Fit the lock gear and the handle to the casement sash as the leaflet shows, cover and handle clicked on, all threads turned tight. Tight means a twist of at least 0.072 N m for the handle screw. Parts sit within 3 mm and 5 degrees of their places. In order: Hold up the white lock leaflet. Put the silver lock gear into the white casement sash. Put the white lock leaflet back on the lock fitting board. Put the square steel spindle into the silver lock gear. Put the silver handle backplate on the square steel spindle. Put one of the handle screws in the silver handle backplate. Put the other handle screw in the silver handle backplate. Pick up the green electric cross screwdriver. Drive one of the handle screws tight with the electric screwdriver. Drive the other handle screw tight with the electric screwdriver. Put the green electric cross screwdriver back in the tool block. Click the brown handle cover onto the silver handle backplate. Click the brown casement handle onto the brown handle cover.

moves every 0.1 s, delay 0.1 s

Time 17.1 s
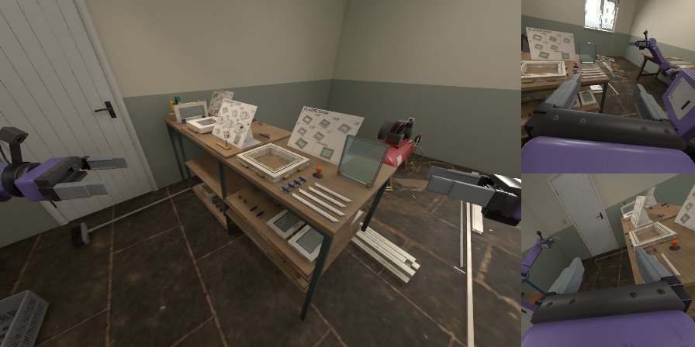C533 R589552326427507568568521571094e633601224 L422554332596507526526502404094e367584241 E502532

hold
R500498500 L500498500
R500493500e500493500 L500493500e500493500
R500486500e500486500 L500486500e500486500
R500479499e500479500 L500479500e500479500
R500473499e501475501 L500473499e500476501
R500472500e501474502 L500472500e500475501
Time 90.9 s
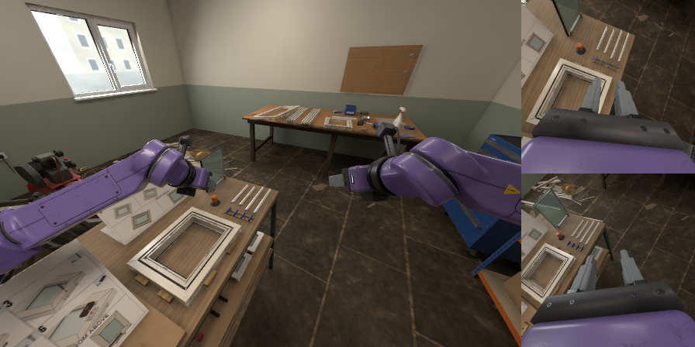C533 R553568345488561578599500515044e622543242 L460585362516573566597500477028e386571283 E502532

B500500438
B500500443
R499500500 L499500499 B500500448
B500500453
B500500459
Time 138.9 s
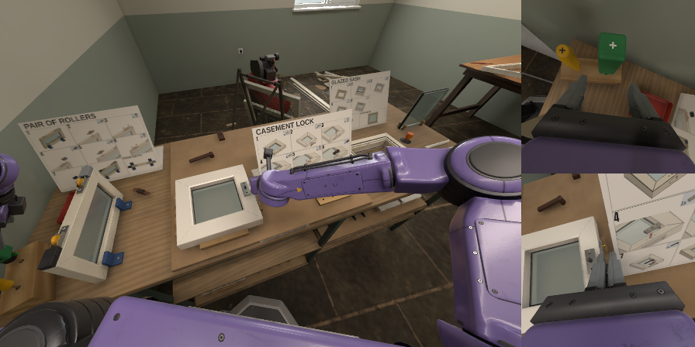C550 R494628348479571567596501529008e578554294 L330615293453583471448501585074e370581227 E508549

R480515499500496500500
R492512500
R499507500
hold
hold
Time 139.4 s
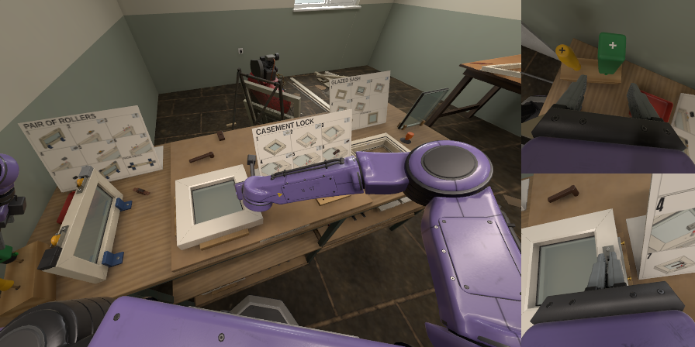C550 R487633348476571566594501533008e574557296 L330615293453583471448501585074e370581227 E508549

hold
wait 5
R500501499
R500503499
R500505498501500500500
R500506499
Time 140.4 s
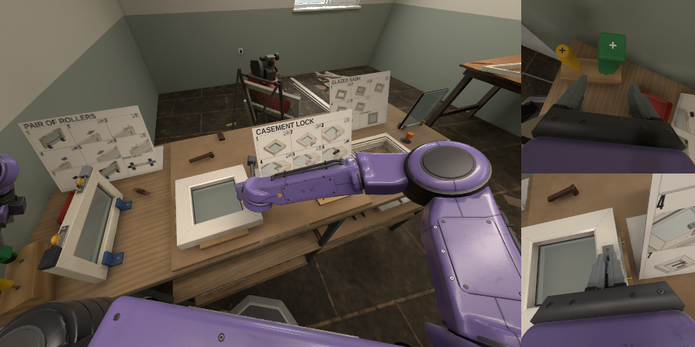C550 R487634348476571566594501533008e574558296 L330615293453583470448501585074e370581227 E508549

R500505499
R500504500
hold
hold
hold
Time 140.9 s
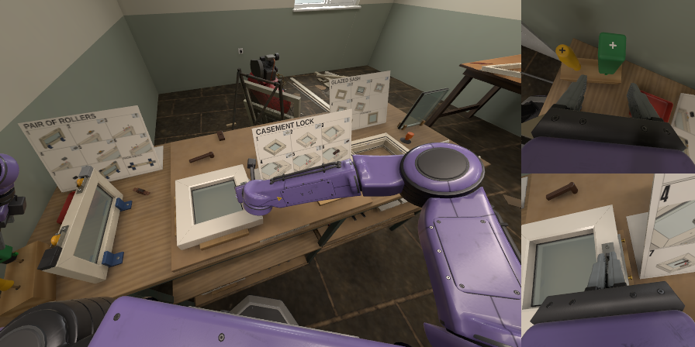C550 R487636347476571567594501533008e573559296 L330615293453583470448501585074e370581227 E508549

R501501500
R501502500
R501504500
R500505500
R500505499
R500504499
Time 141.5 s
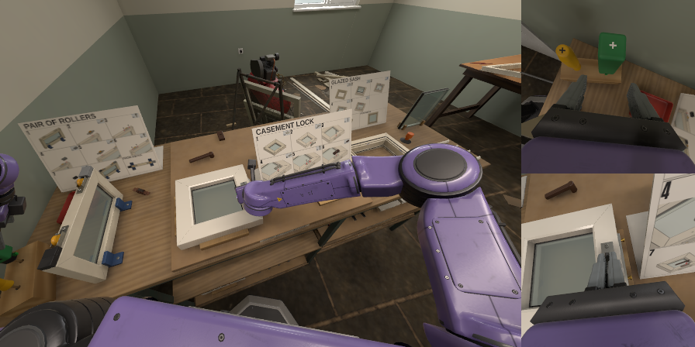C550 R487637348476571567594501533008e573560296 L330615293453583470448501585074e370581227 E508549

hold
L500500500
hold
hold
R500500501
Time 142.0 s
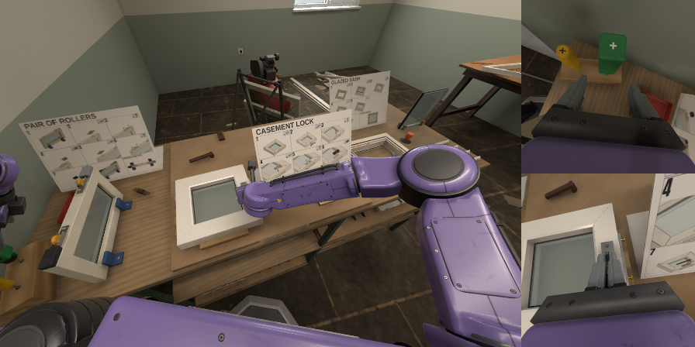C550 R487638347476571567594501533008e573560297 L330616293453583471448501585074e370581227 E508549

R501497500
R501496500
R501497500
R501500500
R501502500
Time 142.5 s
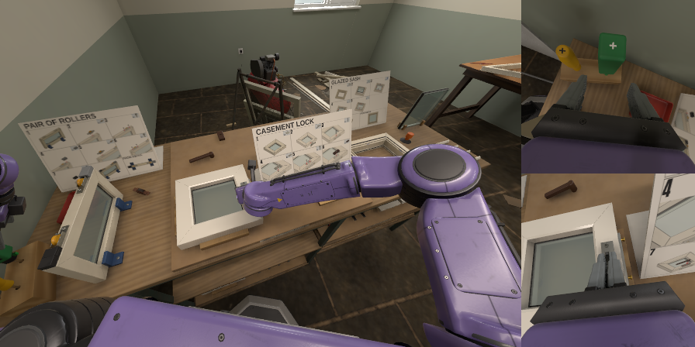C550 R487637347476571567594501533008e573560296 L330615293453583470448501585074e370581227 E508549

R501503500
R501503500
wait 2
R500502500
R500500500
R500499500
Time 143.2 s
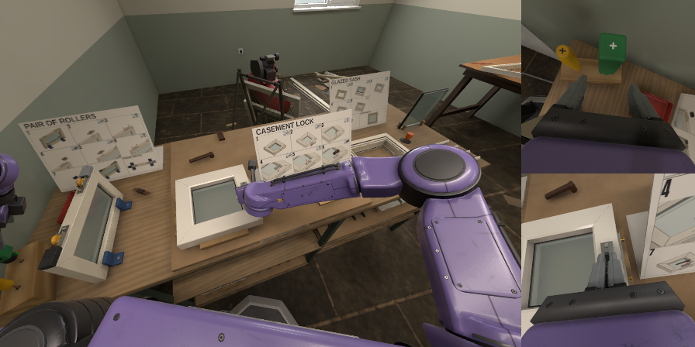C550 R487637348476570567594501533008e573560297 L330616293453583471448501585074e370581227 E508549

R499498499
R499500499
R499502499
R500503500
R500503500
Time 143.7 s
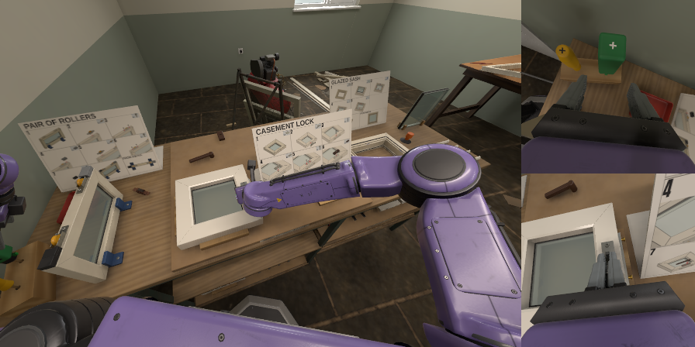C550 R487637347476571567594501533008e573560297 L330615293453583471448501585074e370581227 E508549

R500502500
hold
hold
R500501500
R500502500
hold
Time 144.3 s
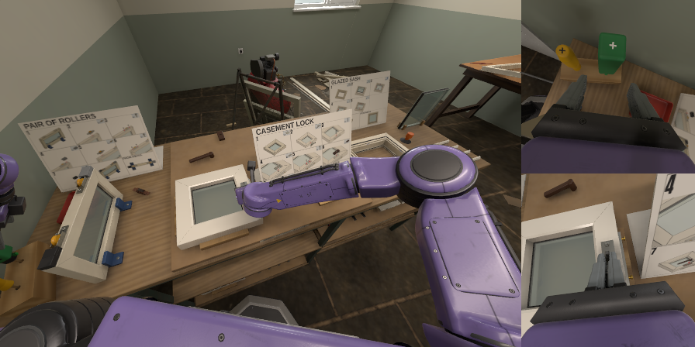C550 R487638347476571567594501533008e573560297 L330615293453583470448501585074e370581227 E508549

R500501500500500501515
hold
hold
hold
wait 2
R501495500 L497502498500499501500
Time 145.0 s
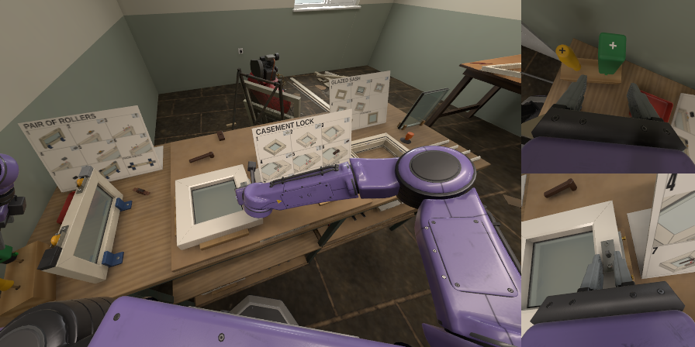C550 R487639347476570567594501533023e573561297 L330615293453583470448501585074e370581227 E508549

R501489500500500500503 L494504495500497501500
R502479499501497500500e506485495 L488507490500495500500
R503471498502494500506 L483510487501494500500
R505463498503489501500 L479513484501495500500
R508460497504484502510 L477515483500496501500
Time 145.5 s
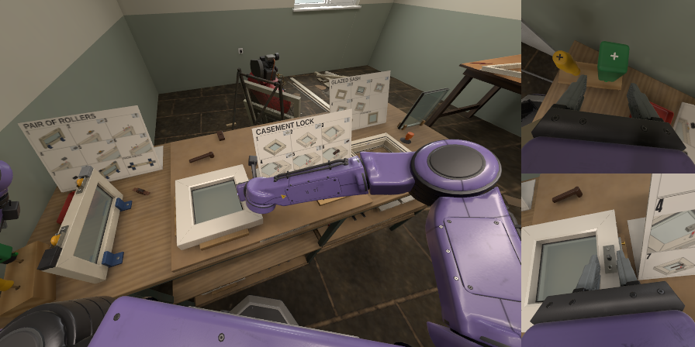C550 R487630347473569567593501537032e576556295 L325619290454583468443500582074e370583226 E508549

R513461496505481503500 L479514483500497501500
R517467495505480503510 L483511486
R521481494505479503500 L489507491
R523498493505479503507 L493504495
R522517493504479504500 L497502498
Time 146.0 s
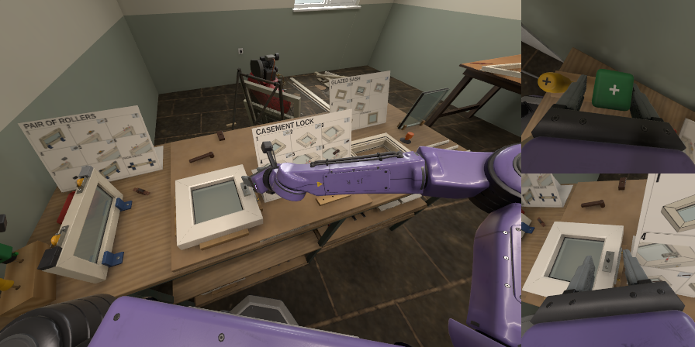C550 R495616344448562559575500566059e598552286 L317624283455583466440500580074e372587224 E508549

R520530493504479504500 L499500499500500500460
R518537493504480505500 L500500500500500500460
R517537493504481505500 L500500500500500500460
R514531494503484504500 L500500500500500500490
R511522495502487503500 L500500500500500500490
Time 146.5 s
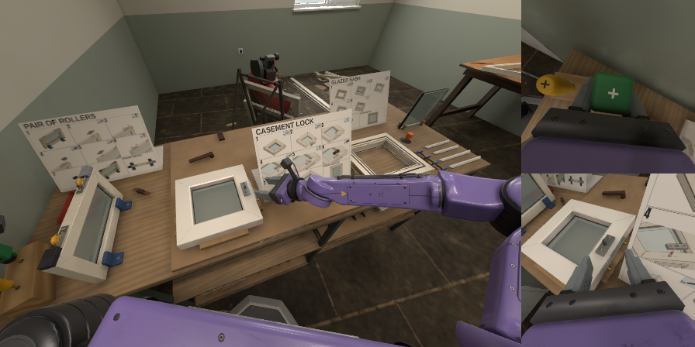C550 R503631341428554543551500586059e608563281 L316624283455583466440500580046e371587223 E508549

R507513497501492502500 L500500500500500500490
R504506498500496501500
R502503499
R501501499500499500500
hold
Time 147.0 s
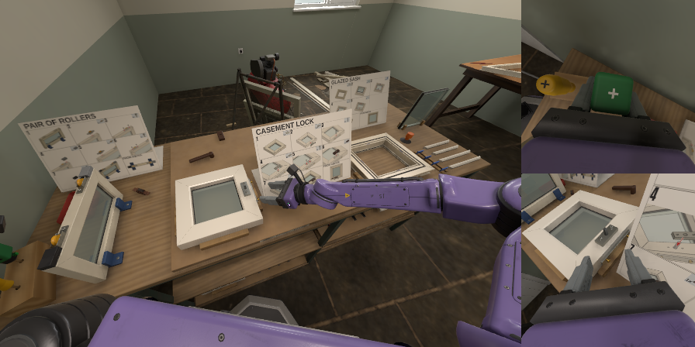C550 R506635340424553538544500590059e608562281 L317624283455583466440500580046e372587223 E508549

hold
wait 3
L500495500
L500489500
L500479500
L501471500
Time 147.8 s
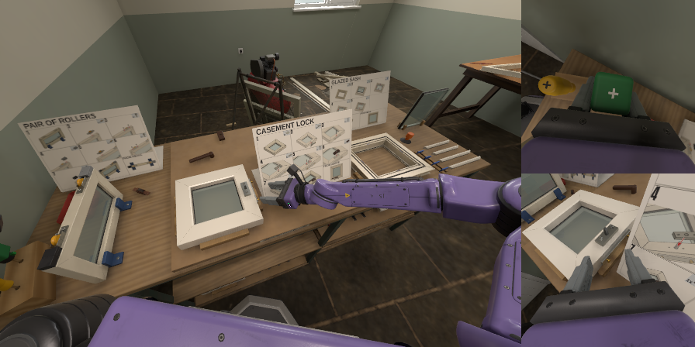C550 R506635340424553538544500590059e609562281 L317621283455583467440500580046e372585223 E508549

L502463500
L502460501500501500500
L503457505500505500500
L505454510500509500500
L508450519500513501500
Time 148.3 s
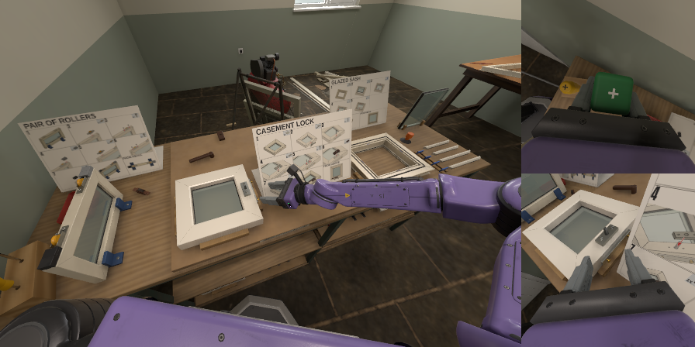C550 R506635340424553538544500590059e609562281 L318603284454583469444500583046e371578225 E508549

L509448527500517501500
L509451537500520501500
L509455545499521500500
L509461551499521500500
L510466555500521501500
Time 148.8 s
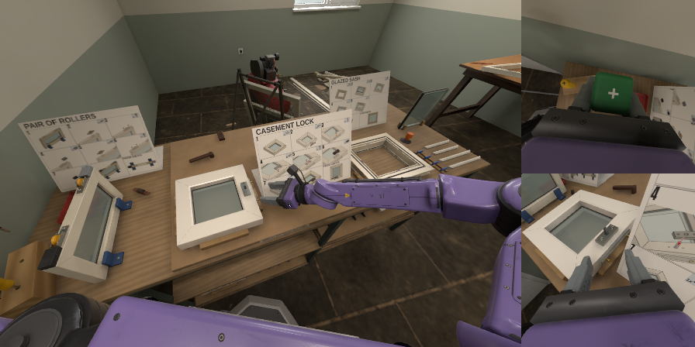C550 R506635340424553538544500590059e608562281 L321583300447583482469500595046e369571233 E508549

L513471557501521501500
L516475557501521501500
L521479557500520501500
L526483556500520501500
Re500500499 L532487555501520501500e508505540
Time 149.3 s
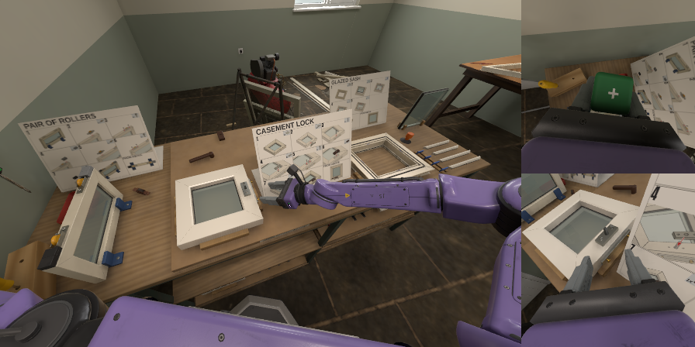C550 R506635340424553538544500590059e609562281 L328571326444583500501501600046e369571254 E508549

L538489552501521501500e509499532
Re499500500 L544491548501521501500e508494524
L550495543500521500500e508494519
L554497538501521500500
L557500533501521500500
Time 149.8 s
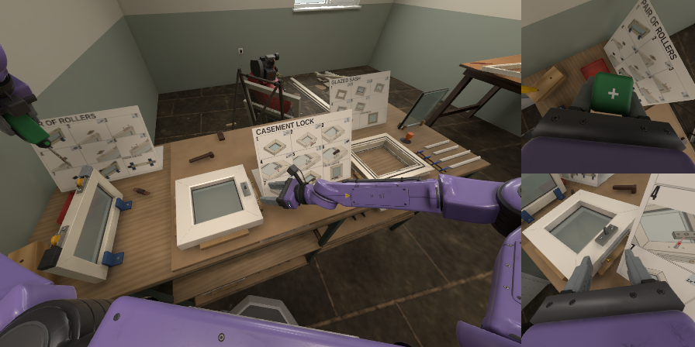C550 R506635340424553538544500590059e608562281 L347568349447583519534501594046e373572269 E508549

L560504528500521500500
L562505523500521500500
L564506519500521500500
L565507515500521500500
L565508511500521500500
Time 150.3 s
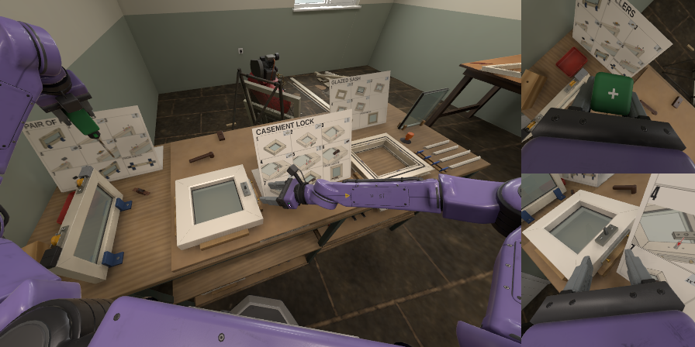C550 R506635340424553538544500590059e608562281 L378571362457582537566501575046e376572276 E508549

L566509508500521499500
L566510505500521499500
L566510503500521499500
L567511501500521500500
L567511499500521500500
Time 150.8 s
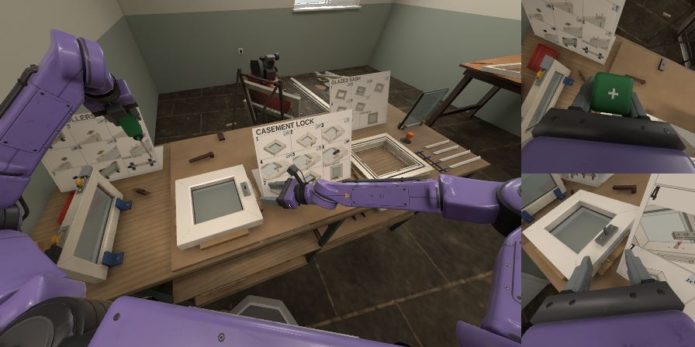C550 R506635340424553538544500590059e608562281 L408575365472582549587501549046e379573281 E508549

L567511497500521499500
L566511495500521499500
L566512494500521499500
L566513492500521500500e515509520
L566513491500521500500e516510521
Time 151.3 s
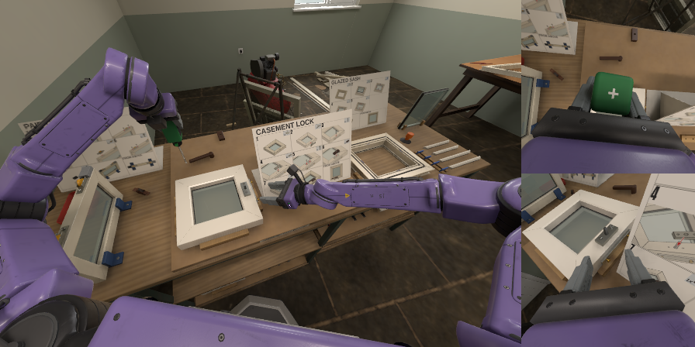C550 R506635340424553538544500590059e608562281 L436580364488582555598501521046e383575287 E508549

L565514491500521500500e519512521
L565514490500521499500
L565516490500521499500
L564518490500521499500
L561520492500521500500
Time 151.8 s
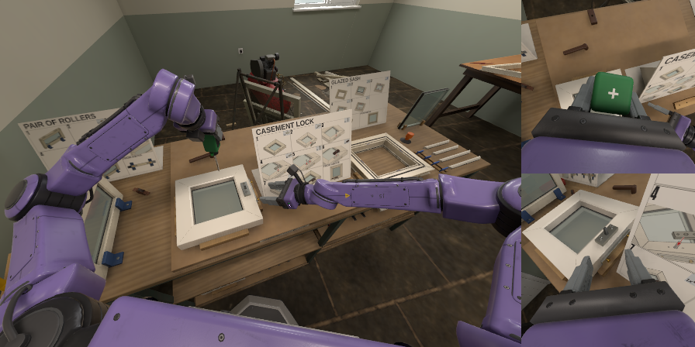C550 R506635340424553538544500590059e608562281 L466587360507582556599501487046e392579298 E508549

L551523494500518500500
L539524496500514499500e518519510
L523520497500508499500e511516505
L511514498500504499500
L503507499
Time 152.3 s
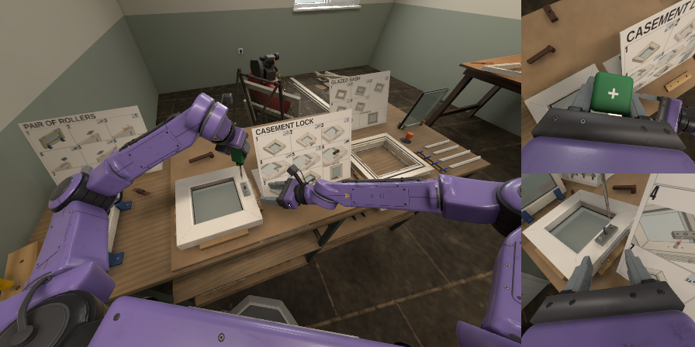C550 R506635340424553538544500590059e608562281 L485598358520582553594501465046e402587304 E508549

hold
hold
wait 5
L499500499
L499502499
L499504499
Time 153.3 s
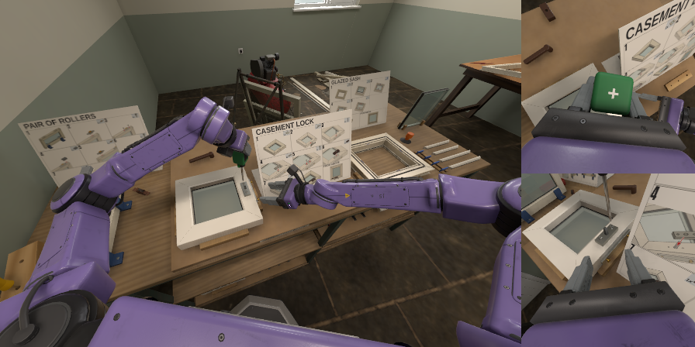C550 R506635340424553538544500590059e608562281 L485599358520582553593500464046e401588303 E508549

L500506499
L500507499
L500507499
L500506499
L500505499
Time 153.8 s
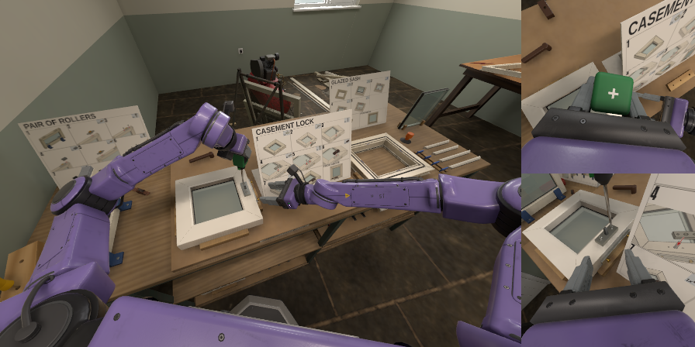C550 R506635340424553538544500590059e608562281 L485602358520582553593500464046e401590303 E508549

L499505500
L499506500
R500500501 L499507501
hold
hold
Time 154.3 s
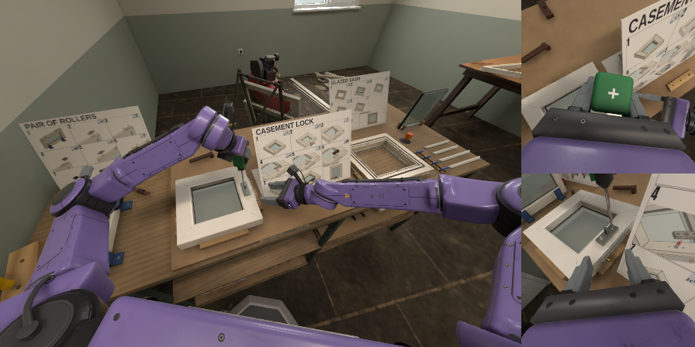C549 R506635340424553538544500590059e608562282 L485602358521582554593500464046e400590303 E508549

L500508501
hold
hold
L499508502
L499509502
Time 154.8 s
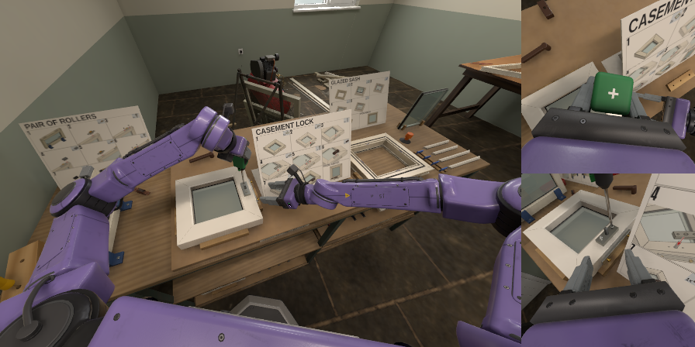C549 R506635341424553538544500590059e608562282 L485603358521581554593500464046e400590303 E508549

hold
hold
hold
L500509502
hold
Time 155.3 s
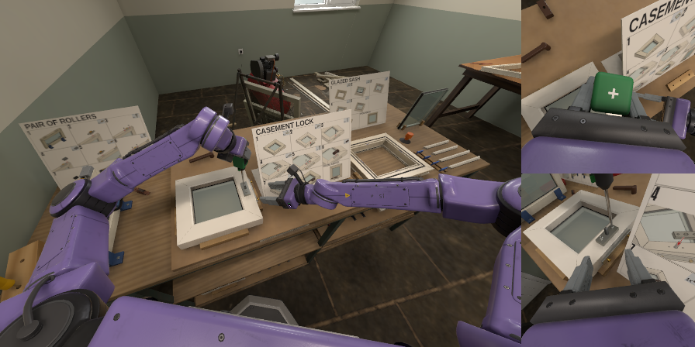C549 R506635341424553538544500590059e608562282 L485603358521581554593500464046e400590303 E508549

hold
hold
hold
hold
hold
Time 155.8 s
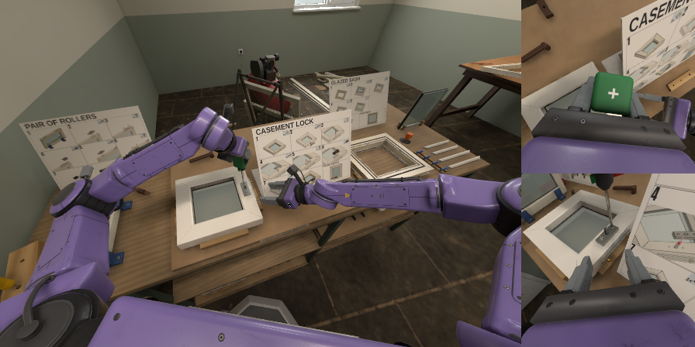C549 R506635341424553538544500590059e608562282 L485603358521582554593500464046e400590303 E508549

hold
hold
hold
hold
hold
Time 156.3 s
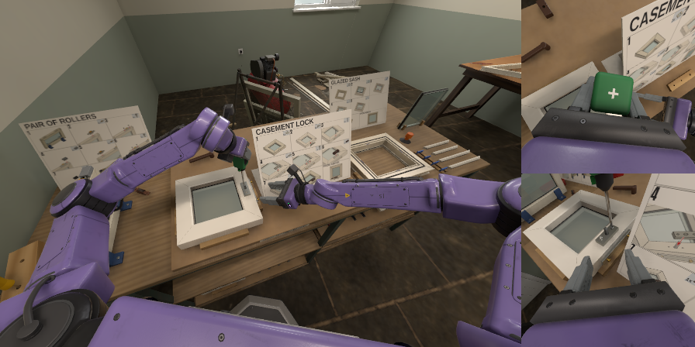C549 R506635340424553538544500590059e608562282 L485603358521582554593500464047e400590303 E508549

hold
hold
hold
hold
hold
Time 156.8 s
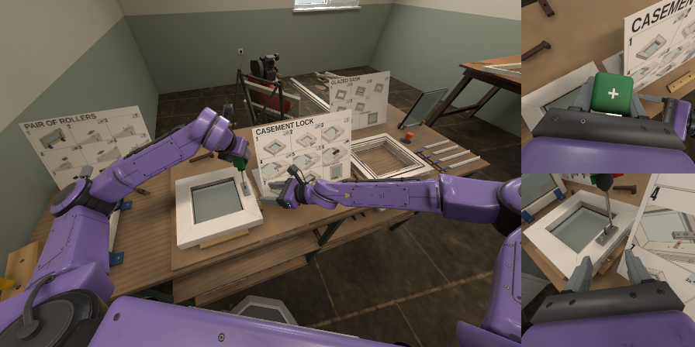C549 R506635340424553538544500590059e608562282 L485603358520582554594499467047e401590303 E508549

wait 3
L500505500
L500504500
L500502501499501501500
L500500501499500501500
L499499501499498501500
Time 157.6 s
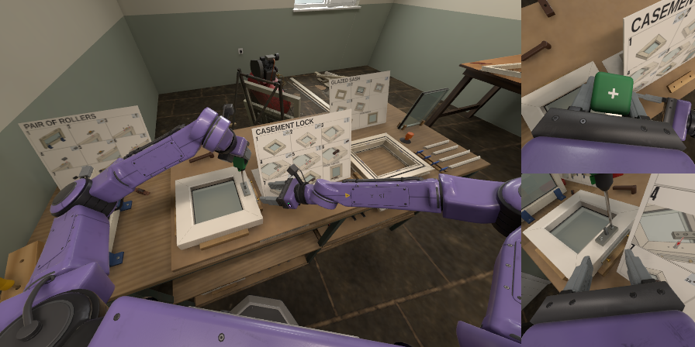C550 R506635340424553538544500590059e608562281 L485603358520582554594500466046e400590303 E508549

L499498500499495501500
L499497500500494501500
L499494499500495501500
L499489499500499501500
L500486498500503500500
